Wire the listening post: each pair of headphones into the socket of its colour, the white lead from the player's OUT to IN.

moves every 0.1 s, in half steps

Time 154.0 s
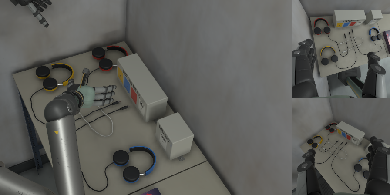C550 R470781497525554580595503468126t500425645i523574647m500574647r477574647e467767372 L417783593563578497517482403126t500576645i523426647m500426647r477426647e392687536

R498498499 L498498499
B500496498
B499484493
B498469486
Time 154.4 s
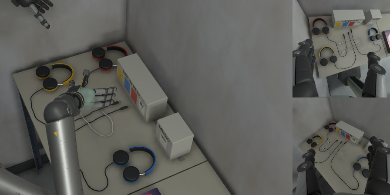C550 R471781493526555579594502467126t500425645i523574647m500574647r477574647e467767369 L419784590563578495516481403126t500576645i523426647m500426647r477426647e393687533

R500498483 B497457481
B497447476
B496441473
B496443474
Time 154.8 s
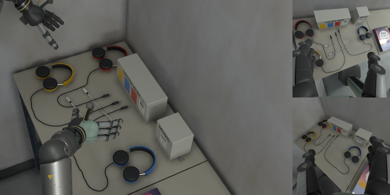C550 R477781457532554578592503460126t500425645i523574647m500574647r477574647e463768339 L433782559562578492508483402126t500576645i523426647m500426647r477426647e401687508

B496448476
B497456480
B498470486
B499484492
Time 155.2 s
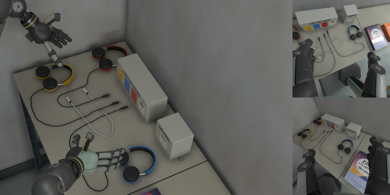C550 R479781434536554576589503455126t500425645i523574647m500574647r477574647e459767314 L441782538562578488503483402126t500576645i523426647m500426647r477426647e407687487

hold
L496504512
hold
hold
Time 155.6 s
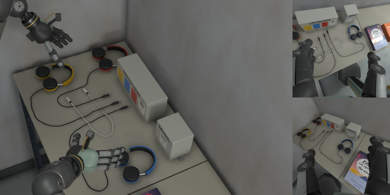C550 R479781437536555576589502455126t500425645i523574647m500574647r477574647e459767313 L441783540562578488503482402126t500576645i523426647m500426647r477426647e408687486

hold
hold
hold
hold
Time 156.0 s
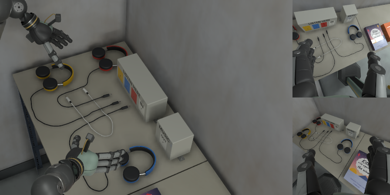C550 R479781435536554576589503455126t500425645i523574647m500574647r477574647e459767313 L441782538562578488503482402126t500576645i523426647m500426647r477426647e408687486

hold
hold
Li500498499r500498499
Li500491496r500491496
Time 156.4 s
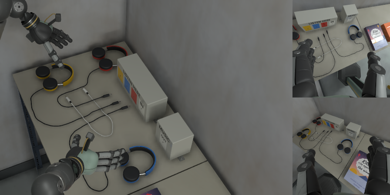C550 R479781435536554576589503455126t500425645i523574647m500574647r477574647e459767313 L441783539562578488503482402126t500576645i523425646m500426647r477425646e408687486

Li500483491r500483491
Li500481489r500481489
Li500480487r500480487
Li500486490r500486490
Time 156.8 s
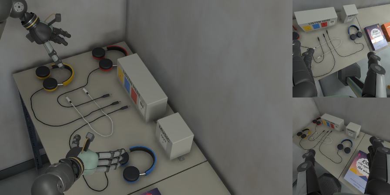C550 R479781435536554576589503455126t500425645i523574647m500574647r477574647e459767313 L441783539562578488503482402126t500576645i523403634m500426647r477403634e408687486

hold
hold
Li500498498r500498498
L501502507504500502500t500496500i500498498m500504500r500498498
L509510521511498506500t500493500m500507500
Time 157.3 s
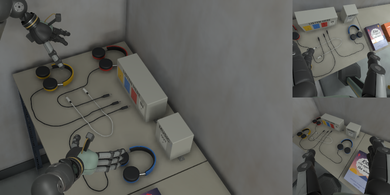C550 R479781435536554576589503455126t500425645i523574647m500574647r477574647e459767313 L441783539561578489503483401126t500575645i523400631m500427647r477400631e408687486

L521518538519496510500t500490500m500510500
L530522550528496512500t500490500m500510500
L537530562535496516500t500491500m500510500
L543534574539498516500t500492500m500511500
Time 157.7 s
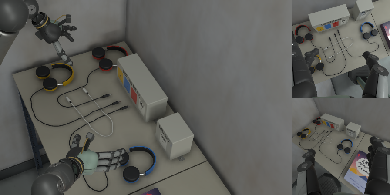C550 R479781435536554576589503455126t500425645i523574647m500574647r477574647e459767313 L447788551554584506506503400106t500563646i523400632m500439647r477400632e420693482

L545538578541498517500t500494500m500511500e575552481
L546540580542500515500t500494500m500511500e574558484
L547542583542502515500t500494499m500511498e574568489
L546542580542504515500t500493499m500511493e572574492
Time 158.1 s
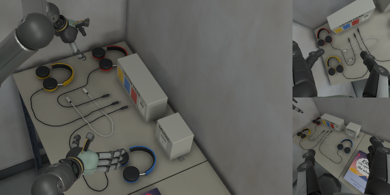C550 R479781435536554576589503455126t500425645i523574647m500574647r477574647e459767313 L457798569543585531503533406086t500556646i523400632m500453646r477400632e436706480

L547542579543506513500t500492499m500511489e568578490
L551546576543508513500t500491500m500511487e566586494
L551546572546512515500t500491497m500510490e563596488
L550546564550516517500t500491494m500510494e559606477
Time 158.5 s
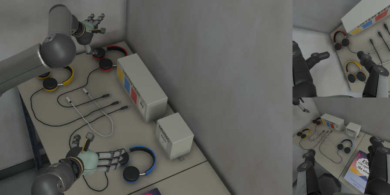C550 R479781435536554576589503455126t500425645i523574647m500574647r477574647e459767313 L468807586537575554491561421062t500548645i523400632m500468633r477400632e450724478

L547544547553518519500t500491491m500510498e552614462
L544542532555520520500t500491488m500510499e544622446
L542540515558522519500t500490489m500505500e533630441
L537536503559526517500t500490492m500505500e520630440
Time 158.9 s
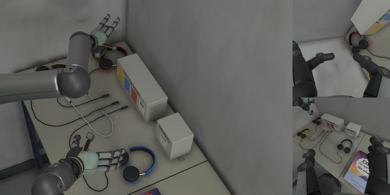C550 R479781435536554576589503455126t500425645i523574647m500574647r477574647e459767313 L478817595537555575470583453039t500535633i523400632m500478631r477400632e459748469

L534536495557532516500t500492496m500504500e511616458
L530534491552538516500t500493499e505596482
L527532487550542517500t500494501e502588501
L524532485543546520500t500494501e502568522
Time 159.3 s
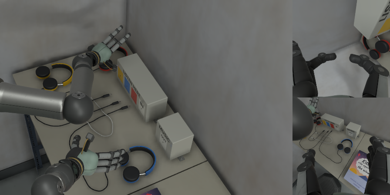C550 R479781435536554576589503455126t500425645i523574647m500574647r477574647e459767313 L486824593554531579451587499027t500526629i523400632m500482631r477400632e461770464

L522526484535550523500e499560529
L519528481531552527500t500495500e498568530
L517522480526550532500t500498500e490580515
L516522479521550538500t500497498i500498498m500507497r500498498e476610503
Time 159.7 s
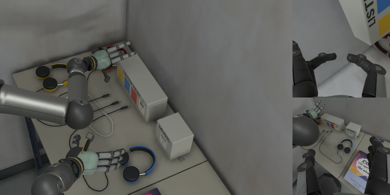C550 R479781435536554576589503455126t500425645i523574647m500574647r477574647e459767313 L491830588574528561442572538022t500522630i523400632m500482631r477400632e460784469

L512522477514546541500t500499499i500497497m500501500r500497497e459634497
L511518474512540542500t500498499i500497498m500503499r500497498e441646501
L511516474510534541500t500499500i500496496m500497501r500496496e422650516
L510516476510528541500i500497497r500497497
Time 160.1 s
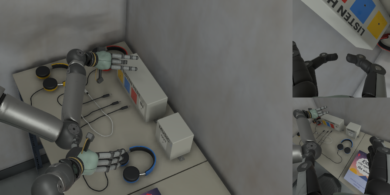C550 R479781435536554576589503455126t500425645i523574647m500574647r477574647e459767313 L494835583578548540438547563017t500520629i523399630m500485630r477399630e447815470

L507516474510526541500
L504524471507526542500
L497534467505526547500
L489546465501524550500
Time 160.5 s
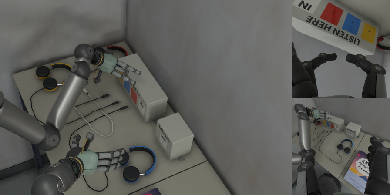C550 R479781435536554576589503455126t500425645i523574647m500574647r477574647e459767313 L495841577564571530440522576019t500520629i523397629m500483630r477397629e424839487

L480552465497522544500
L476554465494520533500
L473558461492518528500
L470558462492516523500
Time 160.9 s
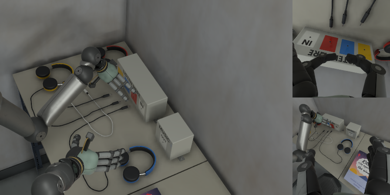C550 R479781435536554576589503455126t500425645i523574647m500574647r477574647e459767313 L490854569545588519447509584019t500520629i523397629m500483630r477397629e412844497

L468556465493514519500
L473550470491512513500
L477540479491508509500
L482526486495504506500
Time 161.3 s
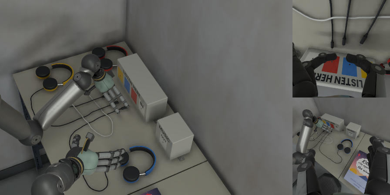C550 R479781435536554576589503455126t500425645i523574647m500574647r477574647e459767313 L484865562536593510454509588019t500520629i523397629m500483630r477397629e408847495

L491510495498502504500
hold
hold
L498498499
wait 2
L496496498
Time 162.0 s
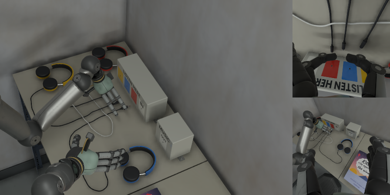C550 R479781435536554576589503455126t500425645i523574647m500574647r477574647e459767313 L483867562534594508454509588019t500520629i523397629m500483630r477397629e408847495

hold
hold
hold
L500516500498498499500
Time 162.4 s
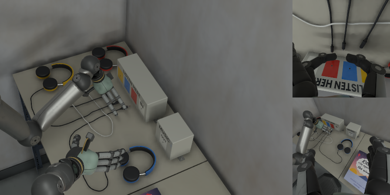C550 R479781435536554576589503455126t500425645i523574647m500574647r477574647e459767313 L483867562534594508454509588019t500520629i523397629m500483630r477397629e408847494

L502536501496498498500
L504546502495500497500
L504546502495500497500
L502538501496498498500
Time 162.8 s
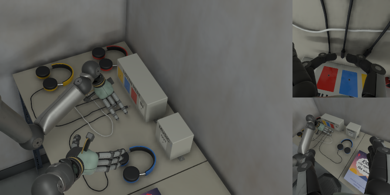C550 R479781435536554576589503455126t500425645i523574647m500574647r477574647e459767313 L484877562536593505454513588019t500520629i523397629m500483630r477397629e410847490

L500530500t500498500m500501500
L498524499t500495500m500504500
L498518499
L498510499t500496500m500504500
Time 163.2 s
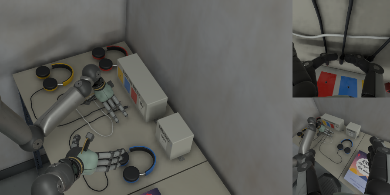C550 R479781435536554576589502455126t500425645i523574647m500574647r477574647e459767313 L484881562536593505453513587012t500516628i523397629m500486630r477397629e410847489

Lt500497501m500504500
L499506497498500499500m500504500
Lt500498501m500504500
Lt500498501m500505500
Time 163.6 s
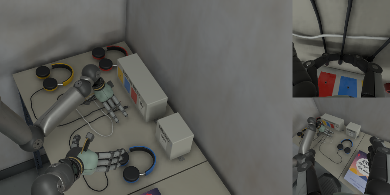C550 R479781435536554576589503455126t500425645i523574647m500574647r477574647e459767313 L484882563536593505453514587005t500512627i523397629m500490630r477397629e411847489

Lt500503501m500500501
Lt500497499i500503503m500508495r500503502
Lt500492496i500506505m500516489r500506505
L499502497t500488493m500521483r500506505
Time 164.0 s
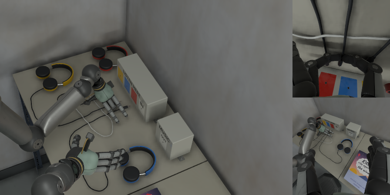C550 R479781435536554576589503455126t500425645i523574647m500574647r477574647e459767313 L484882562536593505453514587001t500512626i523399631m500493629r477400631e411847488

L499490497t500487493i500506505m500521484r500506505
L498474499i500506505m500520485r500506505
L495458504499500502500t500489494i500507505m500519487r500507505
L491450509t500492497i500507505m500514492r500507504
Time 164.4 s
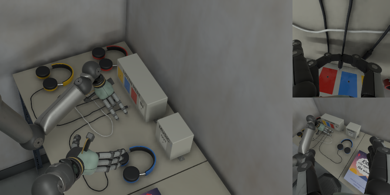C550 R479781435536554576589503455126t500425645i523574647m500574647r477574647e459767313 L484876563535593504453514587000t500511627i523408638m500494629r477408638e411846490

L485450519499500506500t500495498i500507504m500510495r500507504
L479458532497502510500t500494498i500507504r500507504
L468468553496502516500r500507504
L460482567496502521500i500506503m500511494r500507504
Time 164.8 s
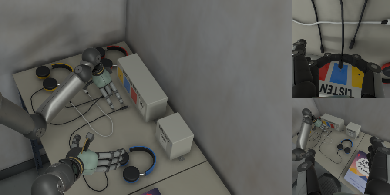C550 R479781435536554576589503455126t500425645i523574647m500574647r477574647e459767313 L478868571527596502453511587000t500511628i523415642m500494630r477416642e411844501

L459494569496502521500r500507503
L461502566496502516500i500504502
L471508548498500512500t500493496i500504502m500511493
L481508533500500509500
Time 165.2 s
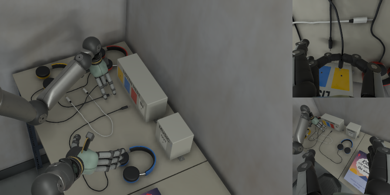C550 R479781436536554576589503455126t500425645i523574647m500574647r477574647e459767313 L471869584515599500452508588000t500511628i523420644m500494631r477422645e412839514

L490506515
hold
hold
hold
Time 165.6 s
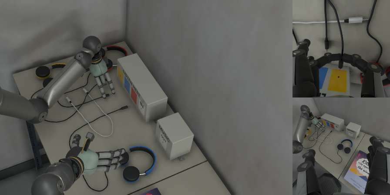C550 R479781435536554576589503455126t500425645i523574647m500574647r477574647e459767313 L470870586514599500452507588000t500511628i523421645m500494631r477422645e411838515

hold
L518498509500504500500
L535500519500506500500
L538500522500506500500
